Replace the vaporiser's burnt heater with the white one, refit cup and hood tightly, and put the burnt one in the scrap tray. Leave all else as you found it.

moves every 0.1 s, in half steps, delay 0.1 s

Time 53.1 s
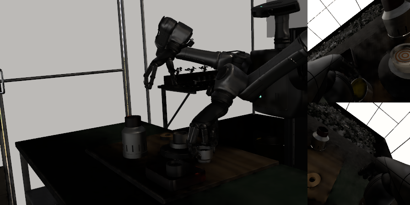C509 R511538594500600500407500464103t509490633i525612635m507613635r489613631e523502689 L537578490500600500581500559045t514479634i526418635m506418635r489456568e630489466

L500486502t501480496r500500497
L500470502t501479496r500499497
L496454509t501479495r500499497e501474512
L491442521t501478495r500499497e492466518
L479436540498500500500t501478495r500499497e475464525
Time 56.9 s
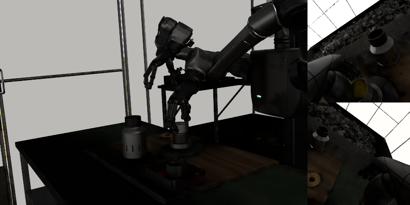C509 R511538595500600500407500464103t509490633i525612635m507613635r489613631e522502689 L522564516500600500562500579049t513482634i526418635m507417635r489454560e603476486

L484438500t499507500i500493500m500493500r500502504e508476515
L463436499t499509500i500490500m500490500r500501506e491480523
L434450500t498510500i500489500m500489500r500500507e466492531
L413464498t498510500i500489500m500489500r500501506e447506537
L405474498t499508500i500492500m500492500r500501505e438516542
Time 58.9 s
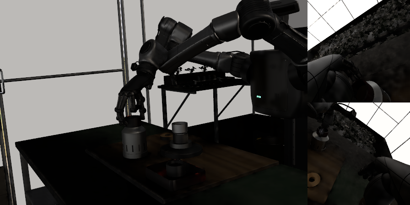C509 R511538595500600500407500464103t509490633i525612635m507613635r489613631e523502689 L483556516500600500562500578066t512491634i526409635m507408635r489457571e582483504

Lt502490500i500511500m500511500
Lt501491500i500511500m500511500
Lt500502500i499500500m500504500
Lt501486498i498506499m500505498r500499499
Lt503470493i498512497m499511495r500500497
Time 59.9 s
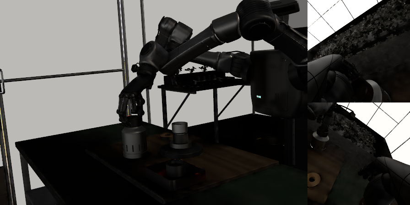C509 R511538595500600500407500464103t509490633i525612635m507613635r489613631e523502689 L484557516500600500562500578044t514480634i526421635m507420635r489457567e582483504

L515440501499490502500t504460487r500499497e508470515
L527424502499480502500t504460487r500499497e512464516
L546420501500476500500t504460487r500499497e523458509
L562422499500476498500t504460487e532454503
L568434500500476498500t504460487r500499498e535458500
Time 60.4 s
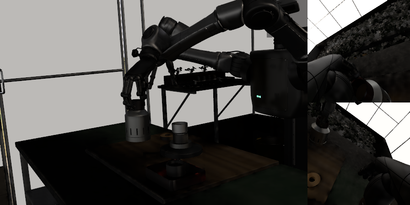C509 R511538595500600500407500464103t509490633i525612635m507613635r489613631e523502689 L489541516499600500553501585044t514480634i527421635m507420635r489455562e587473505

L566450500500476498500t504460487r500499499e530466503
L547468499501472498500t504460487r500499499e511478512
L525482500502466500500t504460487
L515488503500464500500t504460487
L519488502500466498500t504460487
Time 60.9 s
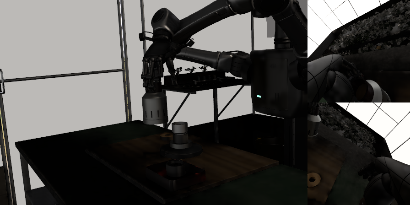C509 R511538595500600500407500464103t509490633i525612635m507613635r489613631e523502689 L502530515499600500529500596044t514480634i527421635m507420635r489454560e594464507

L543476500500470498500t504460487
L568468500500474498500t504460487
L578480500500472500500t504460487e531474499
L572502499500472500500t504460487
L547520499500478498500t504460487
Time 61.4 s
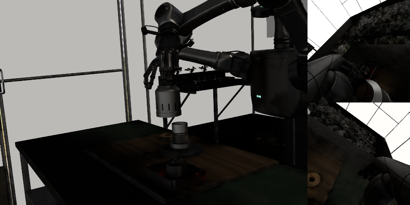C509 R512538595500600500407500464103t509490633i525612635m507613635r489613631e523502689 L515525516499600500500500600044t514480634i527421635m507420635r489454560e598459508

L520528499500488498500t504460487m499519494
L506520501500494498500t504460487
L504506501t504460487
Lt504460487
Lt504460487
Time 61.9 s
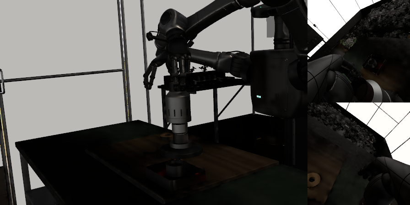C509 R511538595500600500407500464103t509490633i525612635m507613635r489613631e523502689 L521530516500600500488500599044t514480634i527421635m507420635r489454560e599459507

L502498500t504460487
L504512499t504460487
L506530501t504460487
L506548501t504460487
L504560501t504460487
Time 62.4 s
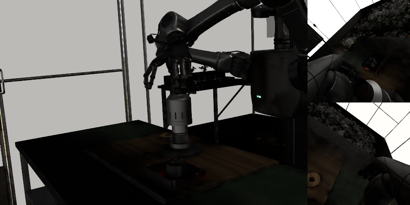C509 R511538595500600500407500464103t509490633i525612635m507613635r489613631e523502689 L522534516500600500488500599044t514480634i527421635m507420635r489454560e599460507

L502560500502500500500t504460487
L502552500t504460487e479520499
L504536501t504460487
L504522501t504460487
Lt504460487
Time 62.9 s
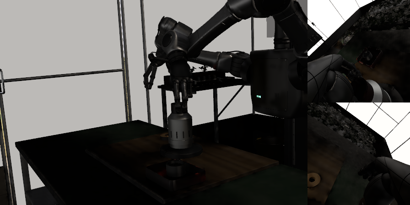C509 R511538595500600500407500464103t509490633i525612635m507613635r489613631e523502689 L522549516500600500488500599044t514480634i527421635m507420635r489454560e594465505

L502500500500504500500t504461487m499520493
L504500501500524500500t504460487
L504500501500548500500t504460487
L504500501500574500500t504461487
L504500501502596500500t504461487e561514430
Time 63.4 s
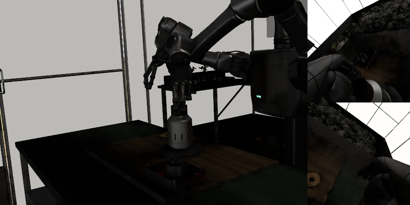C509 R511538595500600500407500464103t509490633i525612635m507613635r489613631e523502689 L522550516500600500507500600044t514480634i527421635m507420635r489454560e597465502

L504502501502606500500t504461487
L504502501500610502500t504461487e575532420
L504502501502610501500t504461487
L504502501502608500500t504461487
L504502501502600501500t504461487e553530456
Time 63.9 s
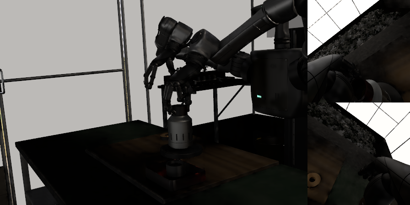C509 R511538594500600500407500464103t509490633i525612635m507613635r489613631e523502689 L522550516500600500586500550044t514480634i527420635m507420635r489454560e616471482

L504502501502594501500t504461487
L504502501500588500500t504461487
L504502501500582500500t504461487
L502502501502578500500t504461487e487556472
L502502501502584500500t504461487e470598460
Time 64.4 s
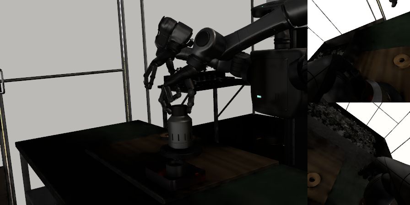C509 R511538595500600500407500464103t509490633i525612635m507613635r489613631e523502689 L522550516500600499594500466044t514480634i527420635m507420635r489454560e625477474

L504502499502594500500t504461487
L504502501502600500500t504461487
L504500501500606498500t504461487
L504500501500608498500t504461487
L502500501501608498500t504461487e396544548
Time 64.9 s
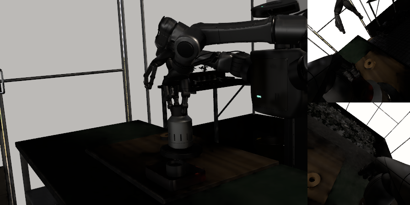C509 R511538595500600500407500464103t509490633i525612635m507613635r489613631e523502689 L522550516499600499533500405044t514480634i527420635m507420635r489454560e612497470

L504500501500610498500t504461487
L504502501498610499500t504461487e402512573
L504500501500594498500t504461487
L504500501500572498500t504461487
L504500499498544499500t504460487
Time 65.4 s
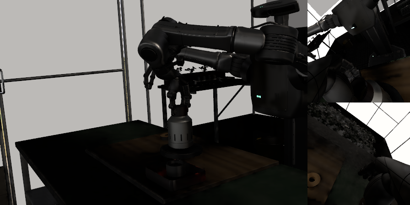C509 R511538595500600500407500464103t509490633i525612635m507613635r489613631e523502689 L522550516499600501439500421044t514480634i526421635m507421635r489454560e588504484

L504500501498518499500t504460487m499519494
Lt504460487
Lt504460487
L502498501500500500500t504460487
Lt504460487
Lt504460487
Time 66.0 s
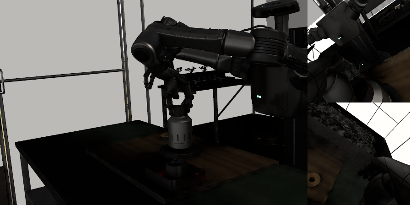C509 R511538594500600500407500464103t509490633i525612635m507613635r489613631e523502689 L522550516500600501425500434044t513481634i526421635m507421635r489454560e584505488

Lt504460487
Lt504460487
Lt504460487
L502498501t504460487
Lt504460487
Lt504460487
Lt502473494i498514497m500513497
L502500501500498500500t500494499i499503499m500503499
Lt500501500i500499500m500499500
hold
L502500500500494500500i500499500m500499500
L502498500500480500500t500500499i500499500m500499500
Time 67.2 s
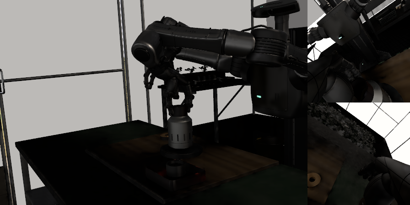C509 R511538595500600500407500464103t509490633i525612635m507613635r489613631e523502689 L522550516500600501425500434048t513483634i527419635m507419636r489454560e585505488

L502498500498460500500t500503500i500496500m500497500
L504498499500430500500t499506500i499493500m500493500r500502504e542494461
L504498499500408500500t499507500i499490500m500490499r500503507
L503496497500400502500t499504500i499494500m500494500r500503507e579482444
L504498499500398502500t500501500r500501506
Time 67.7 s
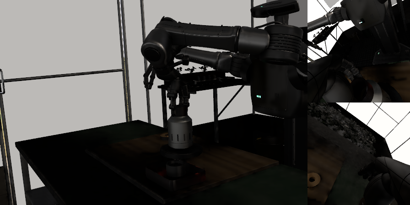C509 R511538595500600500407500464103t509490633i525612635m507613635r489613631e523502689 L522550516501600499467499406060t512488634i526412635m507412636r489456564e594503480

L504498499502396501500r500500504e588470456
L502496501503398503500r500499503
L502496501501398504500
L502498501500400502500r500500501e565446495
L502498501500408502500e546436510
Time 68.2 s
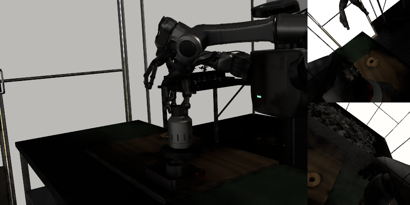C509 R511538594500600500407500464103t509490633i525612635m507613635r489613631e523502689 L522551515501600499559499419064t512489634i525409635m507409636r489456571e617493469

L503496503501416504500
L503496505501418504500
L503498503499416502500e497474515
L502500501498414500500
L500498502498406500500
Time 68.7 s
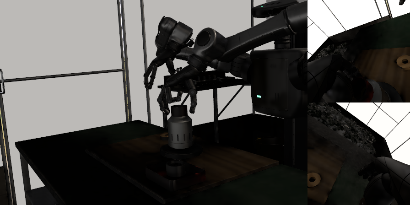C509 R512538594500600500407500464103t509490633i525612635m507613635r489613631e523502689 L522550515501600500599499489064t512489634i525409635m507409636r489457571e625481472

L501498504499400502500e442476539
L501498504499398502500
L500496502498398500500
L500498500498398499500e415470574
L500498502498398499500
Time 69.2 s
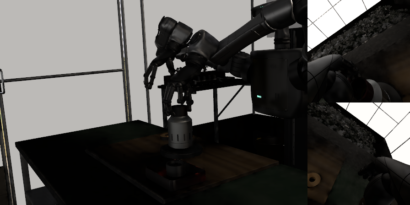C509 R511538594500600500407500464103t509490633i525612635m507613635r489613631e523502689 L522550515499600502568499574064t512489634i525409635m507409636r489457571e610475482

L502496501497398497500e420480585
L502496501497398497500e427484588
L502496501498398499500
L502498501498406499500e438506568
L502500501497426497500e453496569
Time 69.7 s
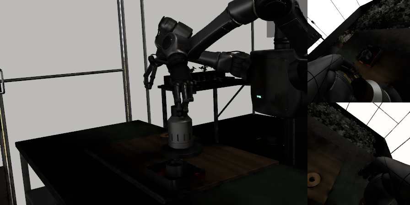C509 R511538595500600500407500464103t509490633i525612635m507613635r489613631e523502689 L522550515499600501478499597064t512489634i525409635m507409636r489457571e592469503

L502496501498450499500e469492559
L502496501500476500500
L504498501
hold
hold
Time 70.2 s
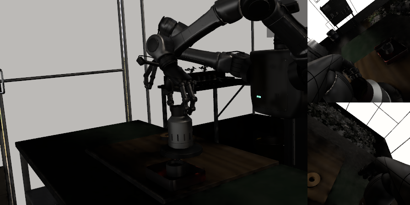C509 R511538595500600500407500464103t509490633i525612635m507613635r489613631e523502689 L522550516500600500441499581064t512489634i525409635m507409636r489457571e586468513

L502498500
Lt500498501i500501500m500501500
Lt501495501i500504500m500505500
L501498498500502500500t501492500i500508500m500508500
Lt502490500i500510500m500511500
Lt502490500i500511500m500511500
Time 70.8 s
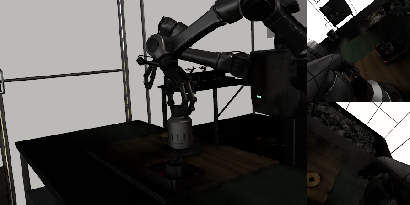C509 R511538595500600500407500464103t509490633i525612635m507613635r489613631e523502689 L522550516500600500442500581055t513485634i525413635m507414636r489457571e586468513

Lt500502500i500511500
Lt500490498i500505499m500506498r500500499
Lt502474494i499510497m500512495r500500497
Lt504459487i498516495m499517492
Lt504460487i498517496m499518493r500500497
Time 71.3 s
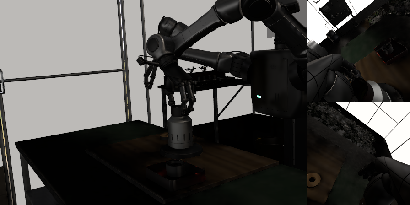C509 R511538594500600500407500464103t509490633i525612635m507613635r489613631e523502689 L522550515500600500442500581046t513482634i526420635m507420636r489457570e586468513

L502498500500502500500t504460487i498520495m499521493r500500497
L502498500500518500500t504460487r500500497
L502500500500538500500t504461487r500499497
L502500500500564500500t504461487i497521495r500499497e527486475
L501500498500588500500t504460487r500499497
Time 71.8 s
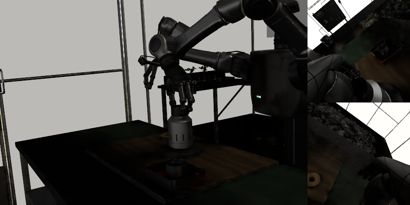C509 R511538595500600500407500464103t509490633i525612635m507613635r489613631e523502689 L522550516500600500454500589044t514480634i526420635m506420635r489456565e588467511

L503500497500598500500t504460487r500499497
L504500499500600502500t504460487e562500432
L504500499500600502500t504460487r500499498
L504500499500600500500t504460487r500499499
L502502500502600500500t504460487r500499499e570530423
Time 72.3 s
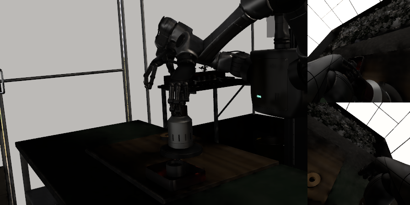C509 R511538595500600500407500464103t509490633i525612635m507613635r489613631e523502689 L522550516500600500542500591044t514480634i525420635m506420635r489455561e604465495

L504502499502600501500t504460487
L504500499502600501500t504460487e565538437
L504502499502600500500t504460487
L504502499502592500500t503460487
L503500497502582501500t503460487e521512485
